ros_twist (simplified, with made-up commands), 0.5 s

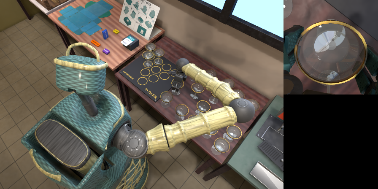R 682 -148 109, -1 0 -100, 99 14 -1, 90. Base. Camera -116 -419 1279, 42 33 -85, 57 -82 -3

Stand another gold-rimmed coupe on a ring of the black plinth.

twist: {linear: {x: 0.054, y: 0.135, z: 0.091}, angular: {x: 0.01, y: 0.00, z: -0.37}}
gripper: {position: 0.081}
cmd_vel: {linear: {x: 0.000, y: 0.000}, angular: {z: 0.000}}
